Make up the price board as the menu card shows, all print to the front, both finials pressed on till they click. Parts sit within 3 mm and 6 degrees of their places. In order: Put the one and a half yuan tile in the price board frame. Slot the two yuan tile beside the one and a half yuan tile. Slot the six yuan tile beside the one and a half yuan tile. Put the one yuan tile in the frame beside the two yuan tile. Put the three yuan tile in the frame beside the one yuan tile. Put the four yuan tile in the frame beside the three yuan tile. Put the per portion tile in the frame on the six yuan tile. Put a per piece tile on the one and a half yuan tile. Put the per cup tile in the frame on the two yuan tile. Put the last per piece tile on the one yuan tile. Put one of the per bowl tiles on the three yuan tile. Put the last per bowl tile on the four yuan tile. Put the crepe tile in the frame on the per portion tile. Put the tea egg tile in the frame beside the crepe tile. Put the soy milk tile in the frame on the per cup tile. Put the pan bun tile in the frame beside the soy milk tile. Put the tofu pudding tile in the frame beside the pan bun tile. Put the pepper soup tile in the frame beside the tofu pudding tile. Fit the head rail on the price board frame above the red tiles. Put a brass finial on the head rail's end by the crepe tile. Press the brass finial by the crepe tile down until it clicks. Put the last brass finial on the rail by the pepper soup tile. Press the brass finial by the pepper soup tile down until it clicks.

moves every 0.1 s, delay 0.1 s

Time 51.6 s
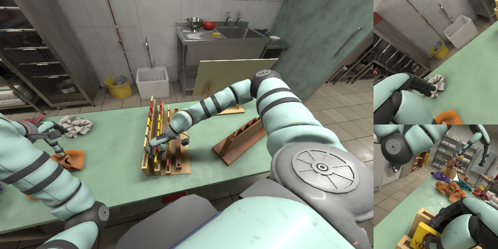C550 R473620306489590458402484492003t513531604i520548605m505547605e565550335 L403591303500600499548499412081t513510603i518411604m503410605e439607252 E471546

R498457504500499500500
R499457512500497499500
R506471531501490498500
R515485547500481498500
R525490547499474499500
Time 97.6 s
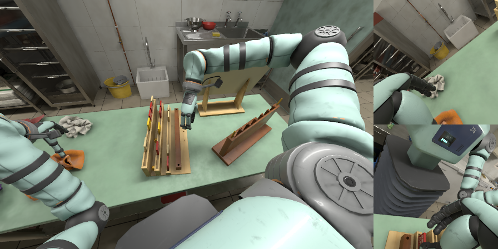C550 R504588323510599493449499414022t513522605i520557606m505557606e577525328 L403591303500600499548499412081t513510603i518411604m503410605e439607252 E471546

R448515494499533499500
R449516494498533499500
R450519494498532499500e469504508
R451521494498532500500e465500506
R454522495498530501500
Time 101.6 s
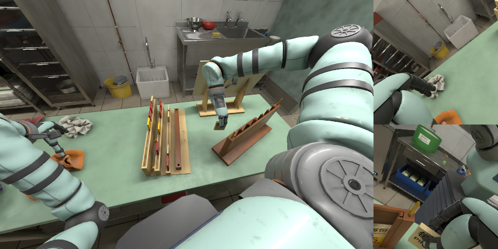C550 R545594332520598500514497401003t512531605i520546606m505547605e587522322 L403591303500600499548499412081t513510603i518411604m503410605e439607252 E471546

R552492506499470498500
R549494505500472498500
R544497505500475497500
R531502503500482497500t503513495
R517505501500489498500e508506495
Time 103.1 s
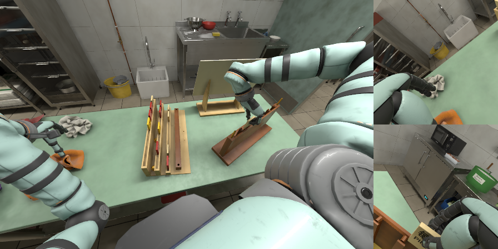C550 R572595336520597512558498418003t513530604i520546606m505547605e600522311 L403591303500600499548499412081t513510603i518411604m503410605e439607252 E471546

R500508498
R500510499
R500511499
R499510498
R499507498
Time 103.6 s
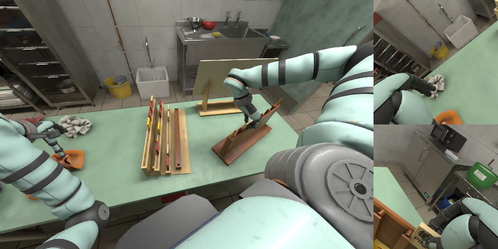C550 R572601336520597512557498418003t513531604i520546606m505547605e599523313 L403591303500600499548499412081t513510603i518411604m503410605e439607252 E471546

hold
hold
hold
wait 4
R500497499t501507498i499496499m500497499
Rt500501500i500499500m500499500
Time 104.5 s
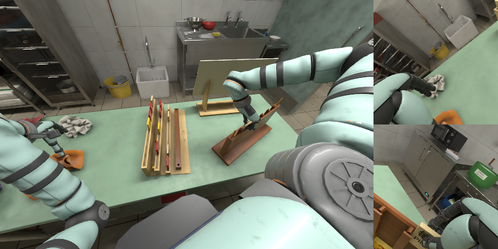C550 R572602336520597512557499418003t513530604i520546606m505547605e598524314 L403591303500600499548499412081t513510603i518411604m503410605e439607252 E471546

R499496498t500499500i500501500m500501500
R499495498t500498500i500501500m500502500
R500492499i500502499m500502499
R500488499t500498500i500503500m500503500
R497480500500497500500t500493500i500510500m500508500
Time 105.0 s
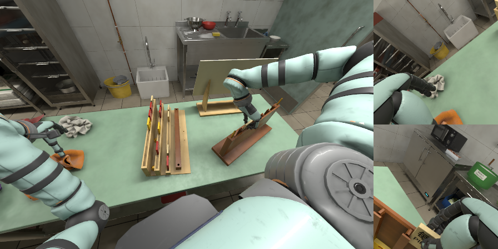C550 R572599336520597512557499418009t513528605i520549606m505550605e599523312 L403591303500600499548499412081t513510603i518411604m503410605e439607252 E471546

R493473502499492500500t500494500i500508500
R484474508497480501500t500496500
R474478514495468502500
R470484517494462502500
R469489518494461501500
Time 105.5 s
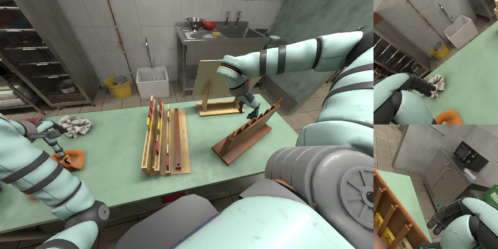C550 R561588342511599512587496451022t513522605i520557606m505557605e593517315 L402591303500600499548499412081t513510603i518411604m503410605e439607252 E471546

R469493518494461500500
R469495517494461499500
R469497517494461499500
R469498518495461498500
R469499518496461497500
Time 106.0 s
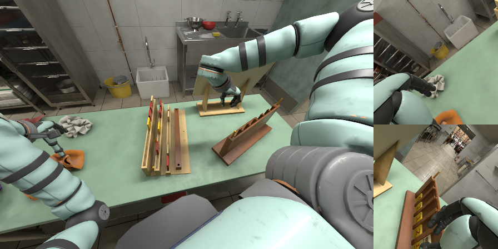C550 R544586353507600506597492524022t513522605i520557606m505557605e580511321 L403591303500600499548499412081t513510603i518411604m503410605e439607252 E471546

R468500517496461497500
R468502517496461496500
R468503517497461495500
R468504517498460495500
R469505517498460495500
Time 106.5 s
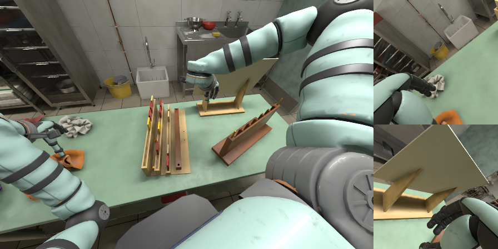C550 R527588363513599505553489584022t513522605i520557606m505557605e572510324 L403591303500600499548499412081t513510603i518411604m503410605e439607252 E471546

R469505517499461495500
R469506517501461495500e494506505
R469508517502461495500e496507505
R469510516502461496500e498511506
R470511516503461496500
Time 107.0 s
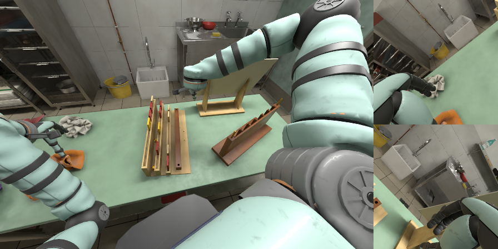C550 R511593372518597515488487598022t513522605i520557606m505557605e569513326 L403591303500600499548499412081t513510603i518411604m503410605e439607252 E471546

R471512516504461496500
R471514516504461497500
R471515516505461498500
R471518516505461499500e496526510
R472521516505461499500e493530511
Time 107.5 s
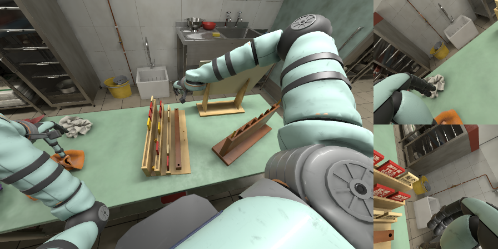C550 R492602383506594534419485557022t513522605i520557606m505557605e566523331 L403591303500600499548499412081t513510603i518411604m503410605e439607252 E471546

R473526517506462500500
R474531517506464502500
R478537514505469502500
R483539511504476502500
R490532505502485501500
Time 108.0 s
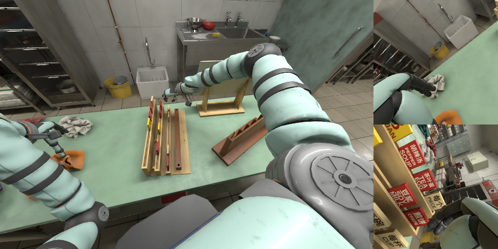C550 R478621392482590539402482497022t513522605i520557606m505557605e550540336 L403592303500600499548499412081t513510603i518411604m503410605e439607252 E471546

R497522501501494501500
R501510499
hold
hold
hold
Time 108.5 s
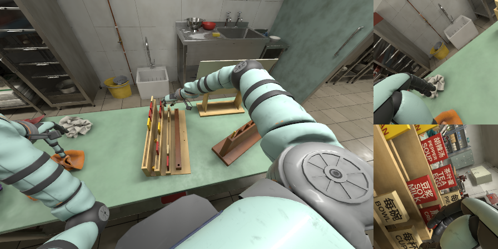C550 R477627393480590539402481492022t513522605i520557606m505557605e548546337 L403591303500600499548499412081t513510603i518411604m503410605e439607252 E471546

R499509499t500504500i500496500m500497500
R499518499500501500500t500506500i500493500m500495500
R500517499t500506500m500495500
R500510499t500505500i500493500m500495500
R500503499t500505500i500493500m500495500
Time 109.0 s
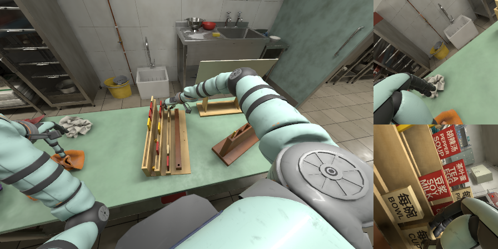C550 R477634393480590539402481493011t513527605i520550606m505552606e547552336 L403592303500600499548499412081t513510603i518411604m503410605e439607252 E471546

Rt500505500i500493500m500495500
R500499498t500501500i500496499m500494500
Rt500504499i499496499m500498499
Rt501510497i498495498m500498498
Rt502515495i498493497m500497497
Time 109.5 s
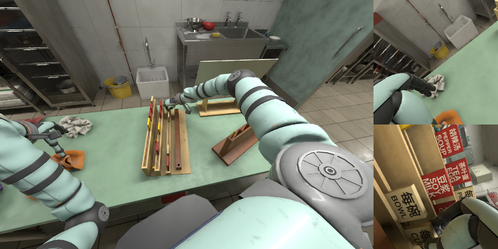C550 R477635393480590539402481493004t512529605i520545606m505548606e546553336 L403592303500600499548499412081t513510603i518411604m503410605e439607252 E471546

R500495498t502515495i498492497m500495497
R500490498t502513495
R502480498500502500500
R504469496500505500500
R509461493500511500500
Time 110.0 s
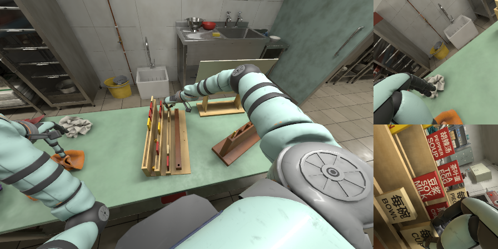C550 R478627392481590540402481497003t512530604i521545606m505548605e550546336 L403592303500600499548499412081t513510603i518411604m503410605e439607252 E471546

R517455489500521500500
R524455485500528499500
R528458484499532499500e540485490
R529461484499535499500
R528464484500536499500
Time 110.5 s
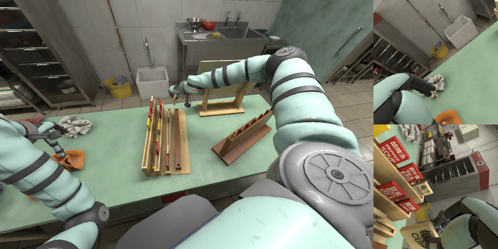C550 R492604386505590543414482547003t512530604i521545606m505548605e571534332 L403591303500600499548499412081t513510603i518411604m503410605e438607252 E471546

R529467485500537499500
R530470485499537499500
R530472485498537499500
R531473485499538499500
R532474485499539499500
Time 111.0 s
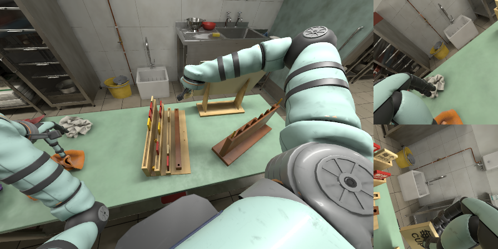C550 R510588378531591529464483592003t512530604i521545606m505548605e573523329 L403592303500600499548499412081t513510603i518411604m503410605e439607252 E471546

R531476485499539499500
R531477486498539499500
R532478486498539499500
R533480486499539499500
R534481486499539499500
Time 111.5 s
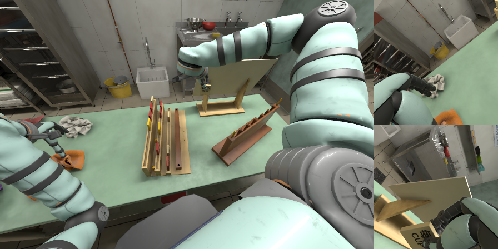C550 R528577369541591498534486593003t512530604i521545606m505548605e570514326 L403592303500600499548499412081t513510603i518411604m503410605e439607252 E471546

R534482486499539499500e494483493
R535484486499539500500t503513496e497484492
R535485486499540500500e502490493
R536487486499540500500
R536490486499539500500
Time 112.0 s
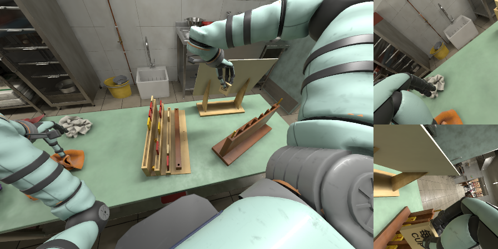C550 R547569360527591470588489546003t513530605i521545606m505548605e573507321 L403591303500600499548499412081t513510603i518411604m503410605e439607252 E471546

R537492485500539500500
R537494485500539500500
R537497484500539500500
R537502484500539500500
R537507484500539500500
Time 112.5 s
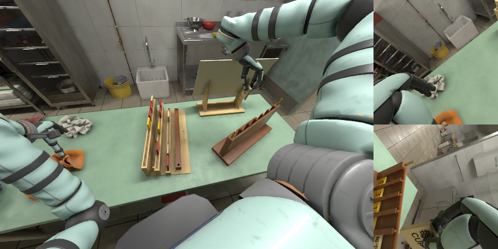C550 R566568351497592460596491474003t513530605i521545606m505548605e584508316 L403591303500600499548499412081t513510603i518411604m503410605e439607252 E471546

R536516484500538500500
R534527484500536500500
R529536486500530500500
R521543489500521500500
R512540493501513500500
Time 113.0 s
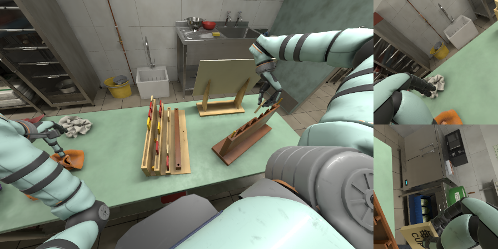C550 R581582345475591467567492426003t513530605i521545606m505548605e598519311 L402591303500600499548499412081t513510603i518411604m503410605e439607252 E471546

R504528496
R500514498
R499504498
hold
hold
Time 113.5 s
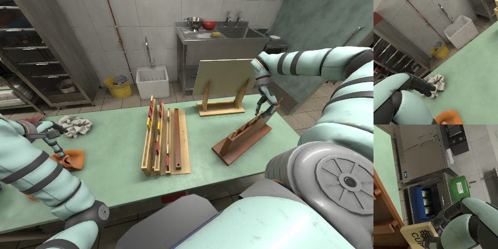C550 R583594344473591470561492421003t513530605i521545606m505548605e601526311 L402591303500600499548499412081t513510603i518411604m503410605e439607252 E471546

R500498499500501500500
R500498499
hold
R499498499499502498500t504514495
R498498500496506495500
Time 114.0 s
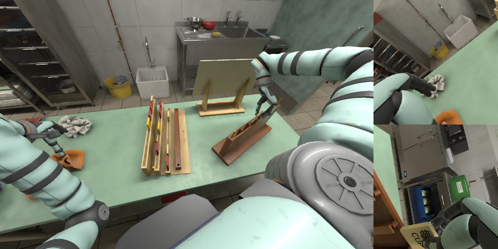C550 R583594344473591470560492420003t513530605i521545606m505548605e601526311 L402591303500600499548499412081t513510603i518411604m503410605e439607252 E471546

R498500501495507494500
R499502500
R500503499
R500505498
R499508498
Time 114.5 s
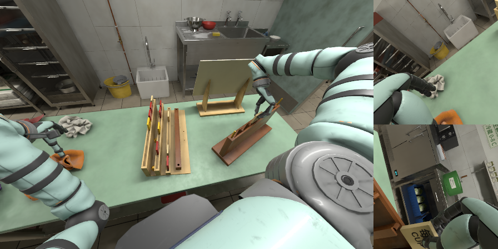C550 R583596345476591467554484417003t513531605i521545606m505547605e598527315 L403591303500600499548499412081t513510603i518411604m503410605e439607252 E471546

R499510498
R500511499
R500511499
R500508498
Rt502513495m499496498
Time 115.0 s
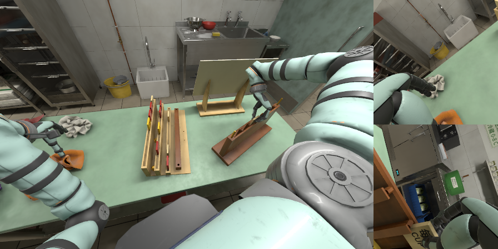C550 R583602345476591467554484417003t513531605i521545606m505547605e597530316 L403591303500600499548499412081t513510603i518411604m503410605e439607252 E471546

hold
R499498499
hold
Rt502507498i499496498m500498499
R500497498t500500501i500499500m501500500
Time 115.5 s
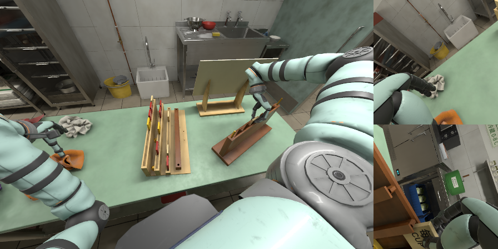C550 R583603345476591467554484417004t513530604i521546606m505548605e597530317 L402591303500600499548499412081t513510603i518411604m503410605e439607252 E471546

Rt500499500i500501500m500501500
R500497499t500499500i500502500m500502500
R499496499t500499499i500502500m499502500
R499496498t500498500i500503500m500503500
R500494498t500492500i499511500m500508500
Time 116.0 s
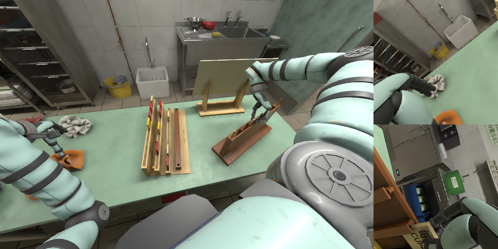C550 R583602345476591467554484417008t513528605i521548606m505550605e597530317 L402591303500600499548499412081t513510603i518411604m503410605e439607252 E471546

R500490498t500494500i499510499m501506500
R497484499500502500500i499506499
R492477501500504500500
R480473506501509501500
R462471512501518501500
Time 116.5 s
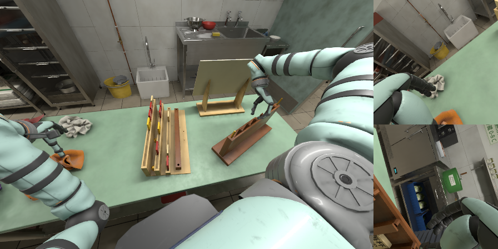C550 R578592346473592470547485413022t513522605i520557605m505556605e597527315 L402591303500600499548499412081t513510603i518411604m503410605e439607252 E471546

R449472516501524501500e485497512
R445476518502526501500
R444479518502526501500
R444481517502527502500
R443483517502527502500
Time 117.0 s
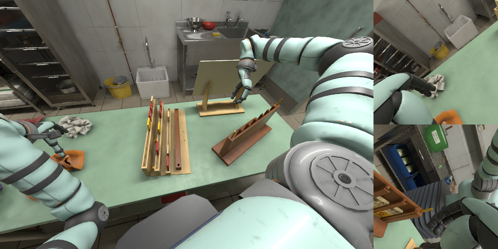C550 R549581357462592488503489401022t513522605i520557605m506557605e591528321 L402591303500600499548499412081t513510603i518411604m503410605e439607252 E471546

R443484518502528501500
R442486519503528501500
R441488519503528501500e484499509
R440490518503528501500
R440492518503528501500
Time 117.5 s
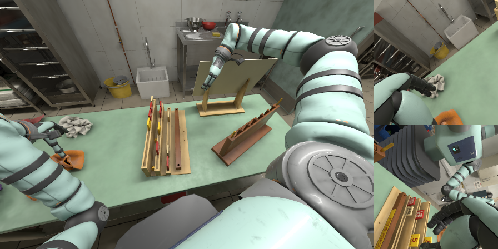C550 R517575369463592512454493412022t513522605i520557605m506557605e582528326 L402591303500600499548499412081t513510603i518411604m503410605e439607252 E471546

R440495519503529501500
R440498519503529500500
R440502519503528500500
R439506519503528500500
R440512519503528500500
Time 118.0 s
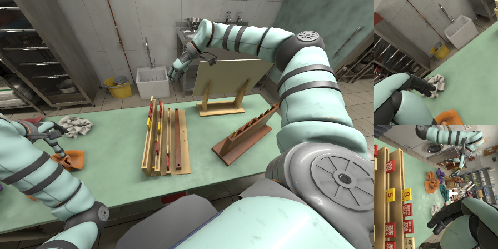C550 R485576381477592531415497447022t513522605i520557605m506557605e566528332 L403591303500600499548499412081t513510603i518411604m503410605e439607252 E471546

R442519518503527500500
R447528517503524500500e448506506
R453538515503521499500
R463545511502517499500
R475550507502512500500
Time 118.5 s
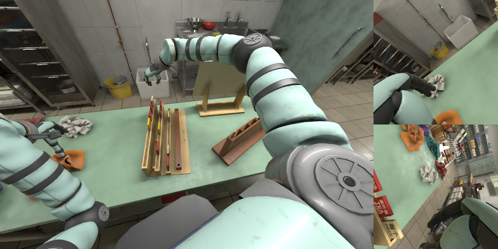C550 R460591390493592539401500483022t513522605i520557605m506557605e544531335 L403591303500600499548499412081t513510603i518411604m503410605e439607252 E471546

R486544504502507501500
R495531501
R500517499502501500500
hold
R500500498
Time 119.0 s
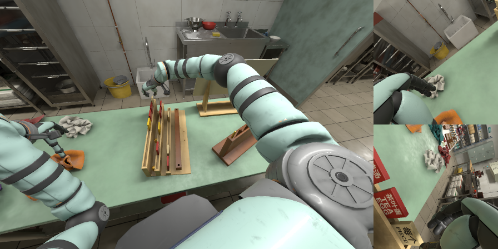C550 R455609392497591541400500492022t513522605i520557605m506557605e533542335 L403591303500600499548499412081t513510603i518411604m503410605e439607252 E471546

hold
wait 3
R501498498
hold
R501498498
hold
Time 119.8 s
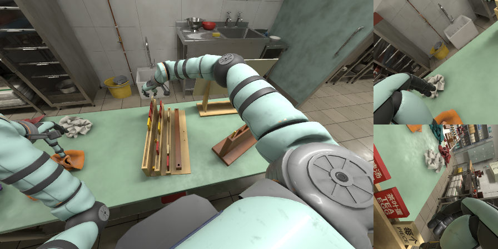C550 R455609392497591541400500492022t513522605i520557605m506557605e533542335 L403591303500600499548499412081t513510603i518411604m503410605e439607252 E471546

hold
R501501497
R501504495499500501500
R500511496
R500517497500500500500
R500514498
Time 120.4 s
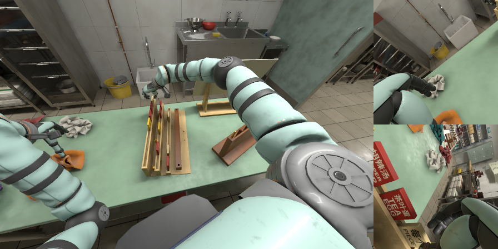C550 R455613391496592540400499492022t513522605i520557605m506557605e533544335 L403591303500600499548499412081t513510603i518411604m503410605e439607252 E471546

R500508498
R500502498
R501499498
hold
hold
Rt500504500i500497500m500497500
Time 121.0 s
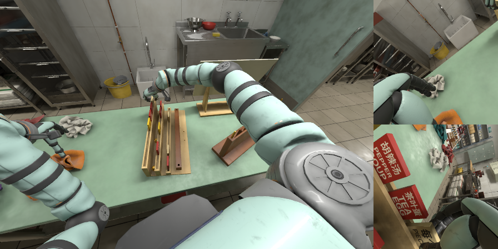C550 R455617391496591540400499492022t513522605i520557605m506557605e533548335 L403591303500600499548499412081t513510603i518411604m503410605e439607252 E471546

Rt500506500i500495500m500495500
Ri500495500m500495500
Rt500505500i500494500m500495500
Rt500505500i500494500m500495500
Rt500505500i500494500m500495500
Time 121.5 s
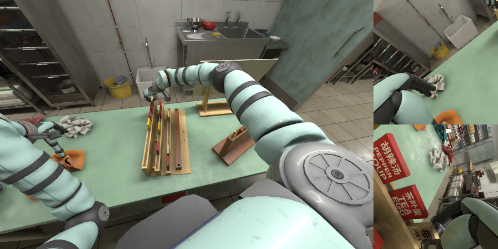C550 R455617391496591540400500492009t513528605i520550606m506550605e533548335 L403591303500600499548499412081t513510603i518411604m503410605e439607252 E471546

Rt500505500i500494500m500495500
Rt500503499i500498499m500499499
Rt501508497i499497498m499498498
R500494498t501513495i499495497m499496497
R500486498t501513495i499494497m499495497
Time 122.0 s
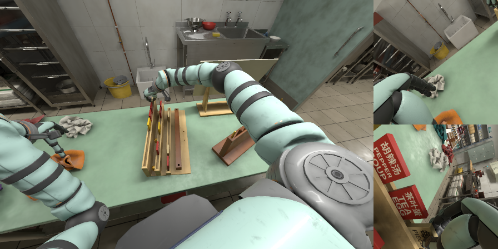C550 R455616391496591540400499492004t513531605i520547605m505548605e533547335 L403592303500600499548499412081t513510603i518411604m503410605e439607252 E471546

R500474498i499493498m500494498
R500464497
R500457493500499500500
R501456486500498500500
R511470469500493500500
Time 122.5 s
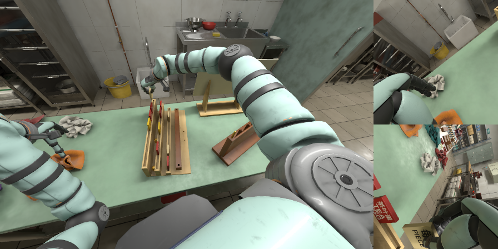C550 R455597388496591541400499491003t513531604i521547606m506548605e537533334 L403592303500600499548499412081t513510603i518411604m503410605e439607252 E471546

R523487454500486500500
R536494453499481500500
R546496458498478500500
R551496464498476500500
R552496469499475500500
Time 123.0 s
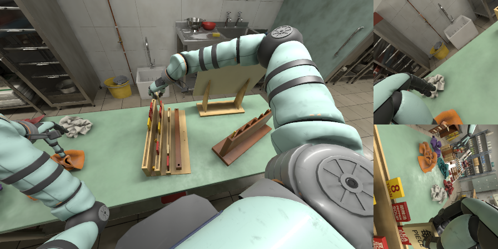C550 R472594368483591538408499462003t513531604i521547606m506548606e559527333 L403591303500600499548499412081t513510603i518411604m503410605e439607252 E471546

R553496473499474500500
R555496475498474500500
R556496477498474499500
R556496479498474499500
R556496481498474500500
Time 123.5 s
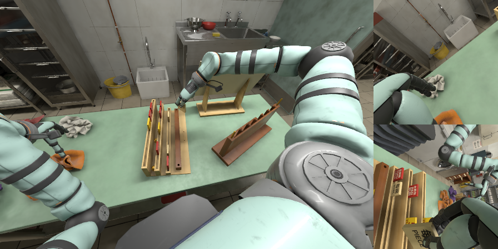C550 R501592354468591525436499423003t513531604i521547606m506548606e585531325 L403591303500600499548499412081t513510603i518411604m503410605e439607252 E471546

R557496482498474500500
R557496484498475499500
R557497486498475499500
R557497488498474499500
R558497490499474498500
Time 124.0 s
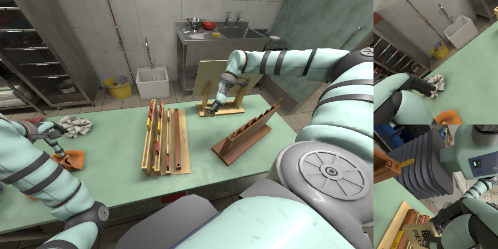C550 R533590345459591506478496402003t513531604i521547606m506548606e599530316 L402591303500600499548499412081t513510603i518411604m503410605e438607252 E471546

R558498492499474498500t502512496i498493497m499493496
R558498493498474499500
R559499496498475498500
R559500499499475498500
R558501503499476498500
